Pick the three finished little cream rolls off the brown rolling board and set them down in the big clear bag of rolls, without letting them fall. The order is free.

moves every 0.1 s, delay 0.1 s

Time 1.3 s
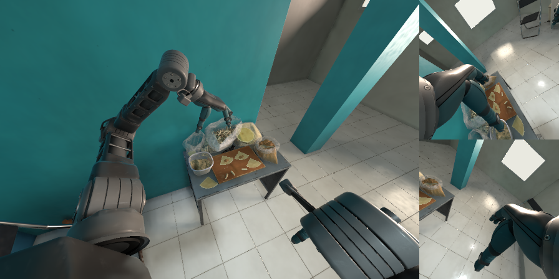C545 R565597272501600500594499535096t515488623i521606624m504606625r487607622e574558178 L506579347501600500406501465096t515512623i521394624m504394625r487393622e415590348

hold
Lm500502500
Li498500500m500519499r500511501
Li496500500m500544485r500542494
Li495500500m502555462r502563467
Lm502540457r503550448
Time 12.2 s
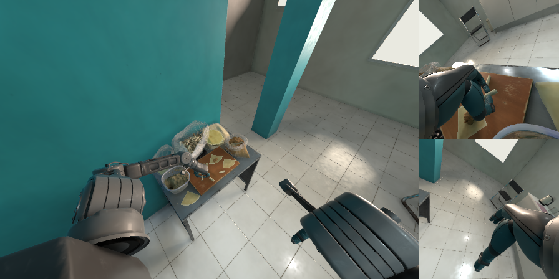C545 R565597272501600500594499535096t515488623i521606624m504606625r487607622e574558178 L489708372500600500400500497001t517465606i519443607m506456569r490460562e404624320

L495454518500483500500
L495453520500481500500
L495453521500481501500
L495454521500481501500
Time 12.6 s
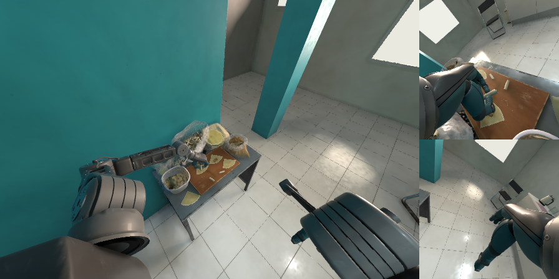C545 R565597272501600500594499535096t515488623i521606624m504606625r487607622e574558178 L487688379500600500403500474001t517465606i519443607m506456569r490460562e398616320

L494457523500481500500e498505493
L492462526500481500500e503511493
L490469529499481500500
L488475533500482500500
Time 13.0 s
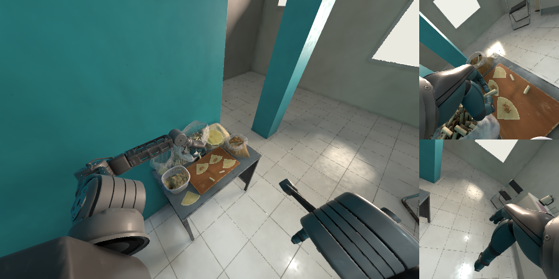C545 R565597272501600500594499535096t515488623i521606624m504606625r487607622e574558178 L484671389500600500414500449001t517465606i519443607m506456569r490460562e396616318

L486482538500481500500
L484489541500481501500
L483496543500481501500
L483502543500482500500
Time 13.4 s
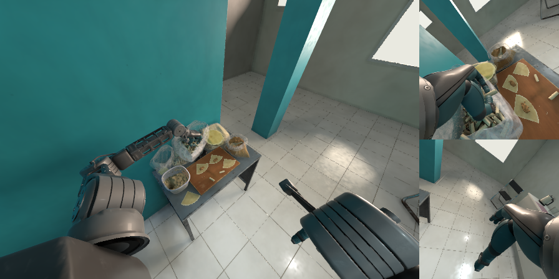C545 R565597272501600500594499535096t515488623i521606624m504606625r487607622e574558178 L478664405500600500431500428001t517465606i519443607m506456569r490460562e399616322

L484510538501481500500
L488522528501481500500
L493531517500482500500e511508504
L498535507500484500500
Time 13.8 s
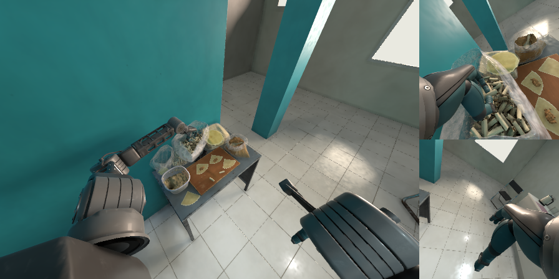C545 R565597272501600500594499535096t515488623i521606624m504606625r487607622e574558178 L472670420500600500453500412001t517465606i519443607m506456569r490460562e405618326

L500532502501488501500
L501525500
L500515500500498500500
L500506500
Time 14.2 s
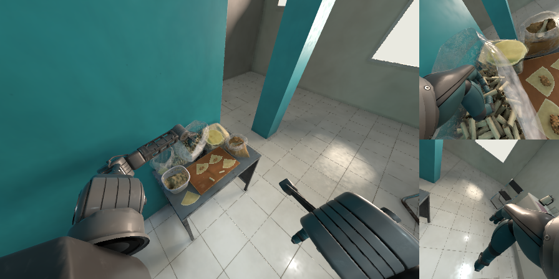C545 R565597272501600500594499535096t515488623i521606624m504606625r487607622e574558178 L472682421500600500466500406000t517465606i519443607m506456569r490460562e408622326

hold
hold
Li500502500r500499500
Li500501500m500500501r500500501
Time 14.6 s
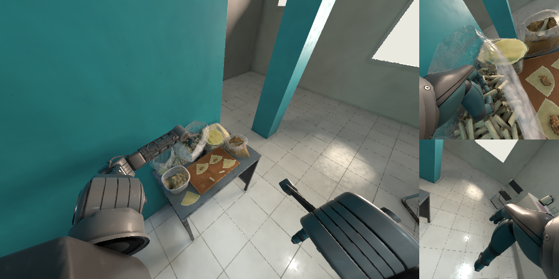C545 R565597272501600500594499535096t515488623i521606624m504606625r487607622e574558178 L472683421500600500466500406000t517465606i519443608m506456569r490460562e409623326

Lt500502501i499497500m500500502r500500503
Lt500504502i499494500m500501504r500501504
Li499494500
Lt500502500m500500502r500500502
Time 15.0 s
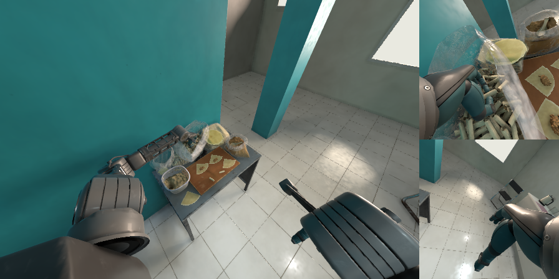C545 R565597272501600500594499535096t515488623i521606624m504606625r487607622e574558178 L472683421500600500466500406005t517468607i518440608m506457572r490460565e409623326

Lm500499501
Lm500499501
hold
hold
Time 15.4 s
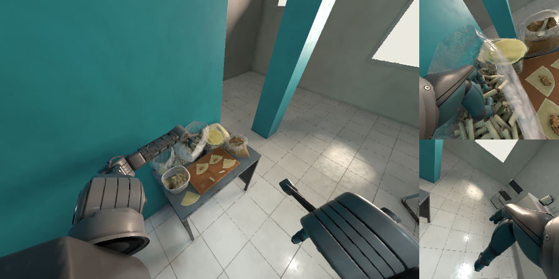C545 R565597272501600500594499535096t515488623i521606624m504606625r487607622e574558178 L472683421500600500466500406007t517469607i518437608m506456574r490460566e409623326

L500492500t500502500i500498500
L500483498500501500500
L502473490501503500500
L504470478500505500500
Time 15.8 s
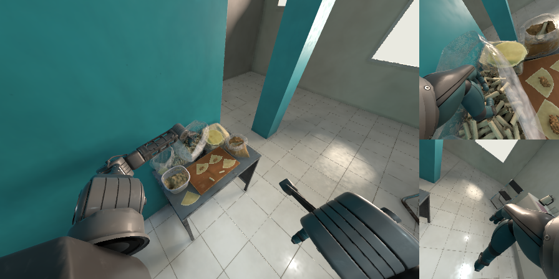C545 R565597272501600500594499535096t515488623i521606624m504606625r487607622e574558178 L472678420500600500465500406010t517471607i518435608m506456574r490460566e408622326

L507479462500506500500
L510492450500506500500
L514502444500505500500e484505474
L517508446499506500500
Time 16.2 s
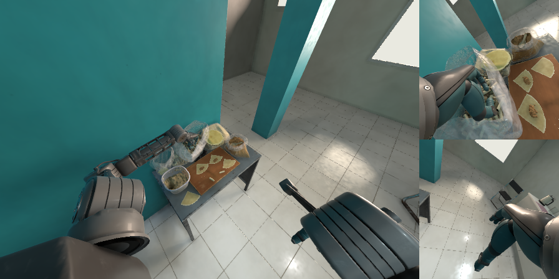C545 R565597272501600500594499535096t515488623i521606624m504606625r487607622e574558178 L476671403500600501458501409010t517471607i518435608m506456574r490460566e401622318

L521516452499506500500
L525524458500506500500
L530532465500506500500
L532538473500506500500
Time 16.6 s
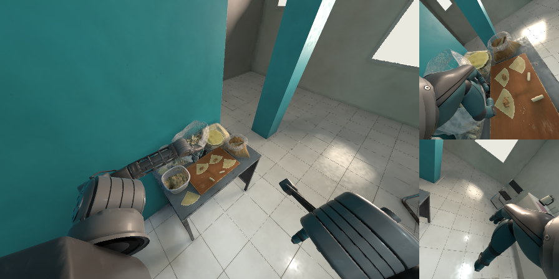C545 R565597272501600500594499535096t515488623i521606624m504606625r487607622e574558178 L485679384500600501450500413010t517471607i518435608m506456574r490460566e398625310

L533542480500506500500
L532544482499506500500
L529545484499505500500
L524545487500504499500
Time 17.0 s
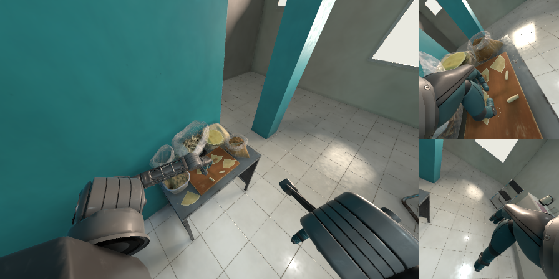C545 R565597272501600500594499535096t515488623i521606624m504606625r487607622e574558178 L498696375499600500443499418010t517471607i518435608m506456574r490460566e406633309

L515539492
L507530496500501500500
L502517499
L500507501
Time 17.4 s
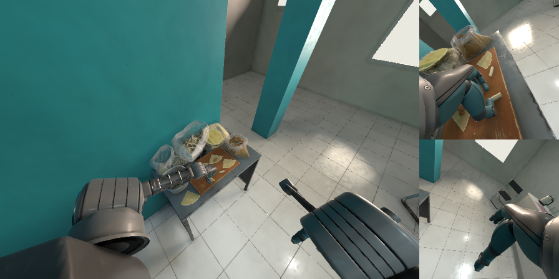C545 R565597272501600500594499535096t515488623i521606624m504606625r487607622e574558178 L504711372500600500440499420010t517471607i518435608m506456574r490460566e414639307

hold
hold
L500500500
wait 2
L500506498
L500511497
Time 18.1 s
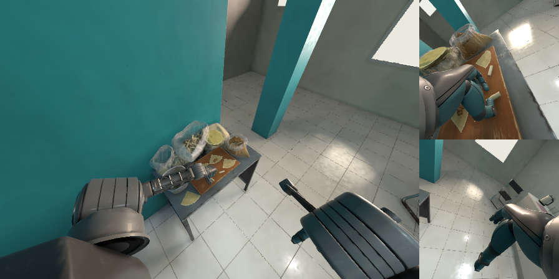C545 R565597272501600500594499535096t515488623i521606624m504606625r487607622e574558178 L504712372500600500440500420010t517471607i518435608m506456574r490460566e415640307

L501511497
L501508499
hold
hold
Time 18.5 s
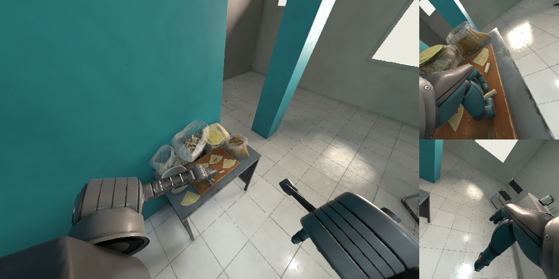C545 R565597272501600500594499535096t515488623i521606624m504606625r487607622e574558178 L504716371500600500440500420010t517471607i518435607m506456574r490460566e416641306

L499502500500500500500
hold
Li499498501
L499502500500500500500
L499501500
L499500500
Lt500495500i500504501
hold
L499500500i500505500
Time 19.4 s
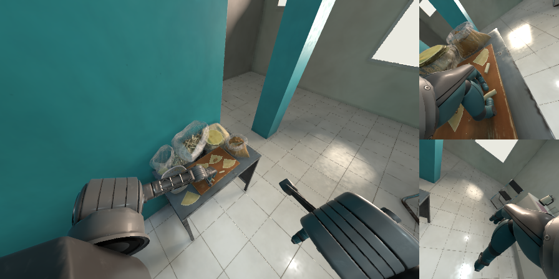C545 R565597272501600500594499535096t515488623i521606624m504606625r487607622e574558178 L504716371500600500440500420009t517470606i518436608m506456574r490460566e416641305

Lt500498500i501505500
Li501505500
Lt500499500i500505500
Lt500501499i500501499
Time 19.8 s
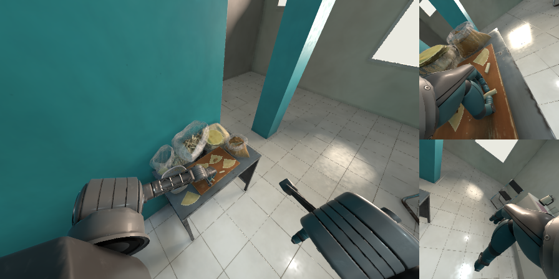C545 R565597272501600500594499535096t515488623i521606624m504606625r487607622e574558178 L504716371500600500440500420002t517466607i519442608m506456574r490460566e416641305

Lt500500499m500500498r500500498
Lt500498499i500502499m500500497r500500497
Lm500500497r500500497
Lm500500497r500500498
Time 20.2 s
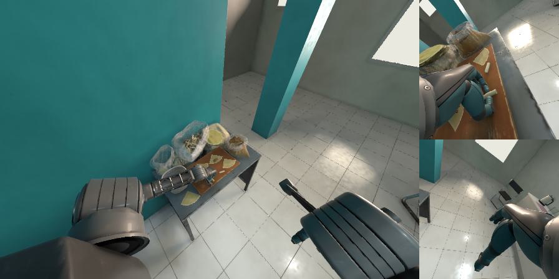C545 R565597272501600500594499535096t515488623i521606624m504606625r487607622e574558178 L504716371500600500440500420002t517466606i518443607m507456572r490460564e416641305

Lr500499498
Lt501498499
L500499500
L500494500
